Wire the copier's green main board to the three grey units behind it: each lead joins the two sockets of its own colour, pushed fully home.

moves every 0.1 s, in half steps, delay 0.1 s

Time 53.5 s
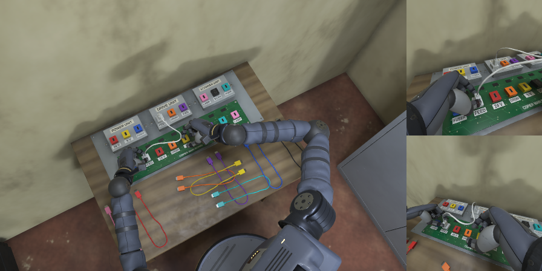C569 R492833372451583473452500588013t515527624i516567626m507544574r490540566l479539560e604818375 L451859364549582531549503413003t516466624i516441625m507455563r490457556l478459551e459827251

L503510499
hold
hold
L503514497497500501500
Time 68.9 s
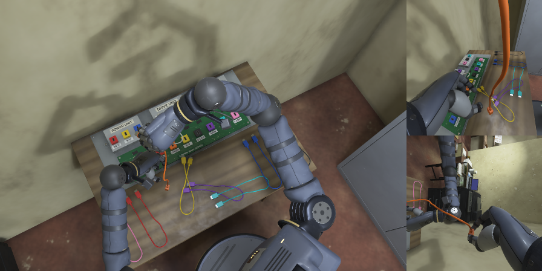C569 R468734339434570526463500407003t515534624i516559625m507545562r490543555l478542550e550759370 L472815337536592485463500407016t516475624i515431626m506456574r490460566l479461559e448805251

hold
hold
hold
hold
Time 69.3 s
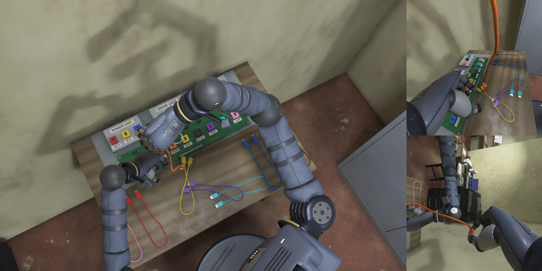C569 R468734339434570526463500407003t515534624i516559625m507545562r490543555l478542550e550759370 L472815337536592485463500407016t516475624i515431626m506456574r490460566l479461559e448805251

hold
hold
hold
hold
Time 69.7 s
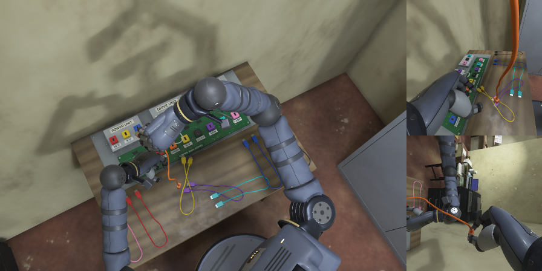C569 R468734339434570526463500407003t515534624i516559625m507545562r490543555l478542550e550759370 L472815337536592485463500407016t516475624i515431626m506456574r490460566l479461559e448805251

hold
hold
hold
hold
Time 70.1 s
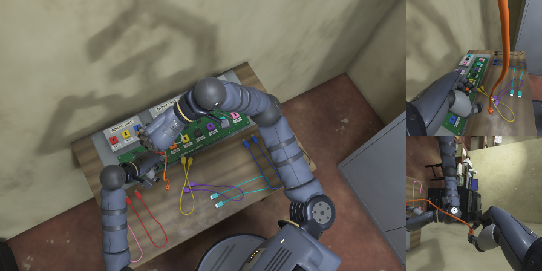C569 R468734339434570526463500407003t515534624i516559625m507545562r490543555l478542550e550759370 L472815337536592485463500407016t516475624i515431626m506456574r490460566l479461559e448805251

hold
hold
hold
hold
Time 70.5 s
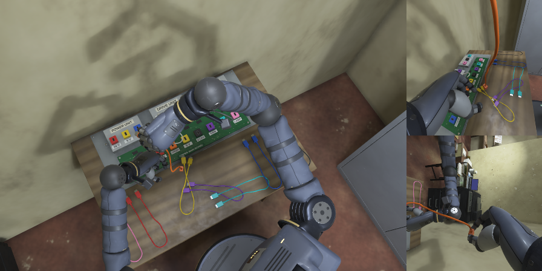C569 R468734339434570526463500407003t515534624i516559625m507545562r490543555l478542550e550759370 L472815337536592485463500407016t516475624i515431626m506456574r490460566l479461559e448805251

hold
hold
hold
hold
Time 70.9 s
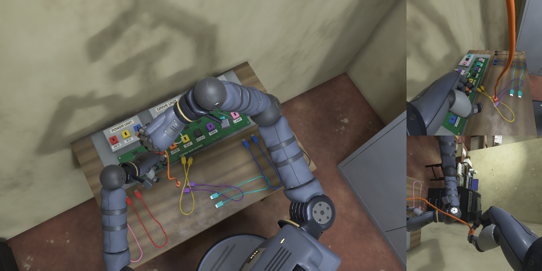C569 R468734339434570526463500407003t515534624i516559625m507545562r490543555l478542550e550759370 L472815337536592485463500407016t516475624i515431626m506456574r490460566l479461559e448805251

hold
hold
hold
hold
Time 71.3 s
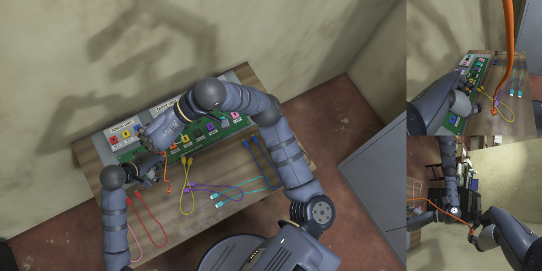C569 R468734339434570526463500407003t515534624i516559625m507545562r490543555l478542550e550759370 L472815337536592485463500407016t516475624i515431626m506456574r490460566l479461559e448805251

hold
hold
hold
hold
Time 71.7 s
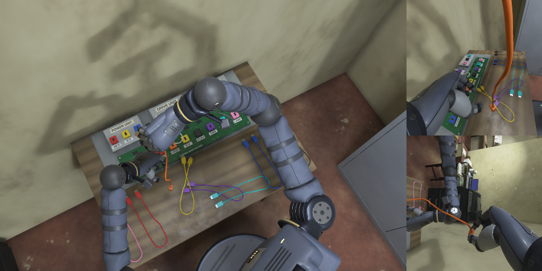C569 R468734339434570526463500407003t515534624i516559625m507545562r490543555l478542550e550759370 L472815337536592485463500407016t516475624i515431626m506456574r490460566l479461559e448805251

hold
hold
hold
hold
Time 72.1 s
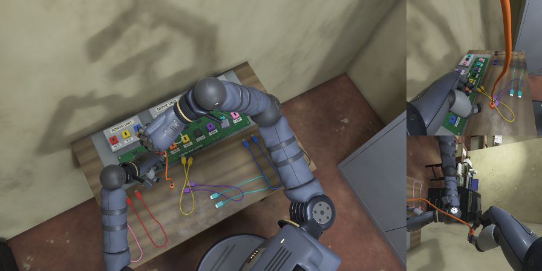C569 R468734339434570526463500407003t515534624i516559625m507545562r490543555l478542550e550759370 L472815337536592485463500407016t516475624i515431626m506456574r490460566l479461559e448805251

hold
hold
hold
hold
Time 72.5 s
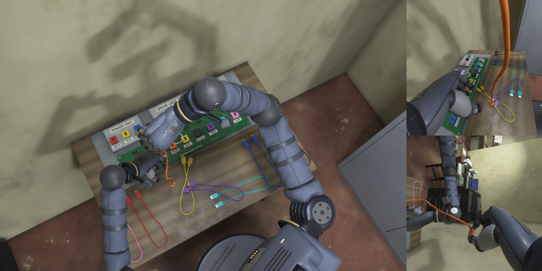C569 R468734339434570526463500407003t515534624i516559625m507545562r490543555l478542550e550759370 L472815337536592485463500407016t516475624i515431626m506456574r490460566l479461559e448805251

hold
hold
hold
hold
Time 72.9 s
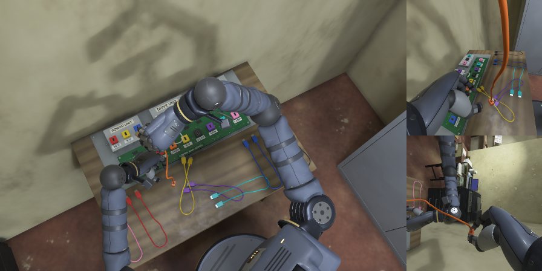C569 R468734339434570526463500407003t515534624i516559625m507545562r490543555l478542550e550759370 L472815337536592485463500407016t516475624i515431626m506456574r490460566l479461559e448805251

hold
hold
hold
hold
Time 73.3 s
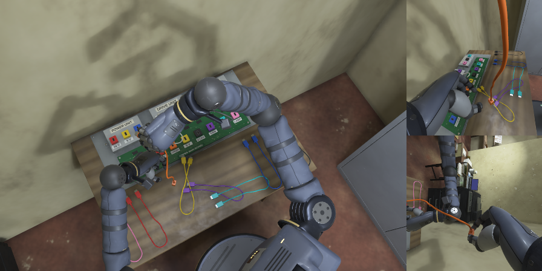C569 R468734339434570526463500407003t515534624i516559625m507545562r490543555l478542550e550759370 L472815337536592485463500407016t516475624i515431626m506456574r490460566l479461559e448805251

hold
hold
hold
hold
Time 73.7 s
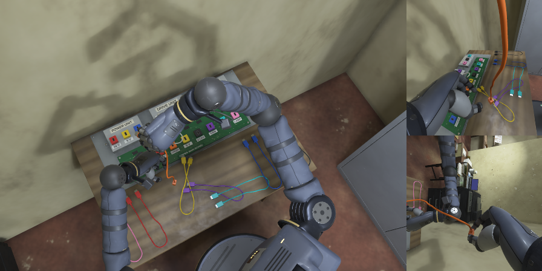C569 R468734339434570526463500407003t515534624i516559625m507545562r490543555l478542550e550759370 L472815337536592485463500407016t516475624i515431626m506456574r490460566l479461559e448805251

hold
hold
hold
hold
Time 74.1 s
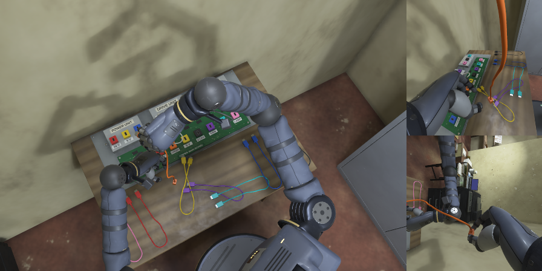C569 R468734339434570526463500407003t515534624i516559625m507545562r490543555l478542550e550759370 L472815337536592485463500407016t516475624i515431626m506456574r490460566l479461559e448805251

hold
L506508496501494503500
L515518491505488504500
R501500498 L522528486508482506500
L527532484510480507500
